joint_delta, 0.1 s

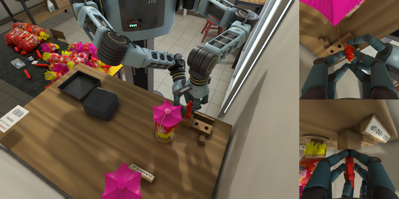R joints 85 -11 -121 91 25 -91 34, 488 95 874, 89 -3 -45, 4 100 0, 1, tips 19 -8 130, 19 9 130, -19 15 131, -19 -14 130. L joints 83 28 -83 89 -98 100 -109, 494 113 929, -3 11 -99, -98 -19 1, 18, tips 19 18 131, 19 -17 131, -19 -5 133, -19 6 133. Torso joints 672. Base. Camera 849 -162 1465, -61 15 -78, 26 97 -1

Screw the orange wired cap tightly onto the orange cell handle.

R499499497497494501504499t500533475i500457460m500455462r500543464 L512507482514481468157485t500494498i500509497m500511494r500489494 B500500500
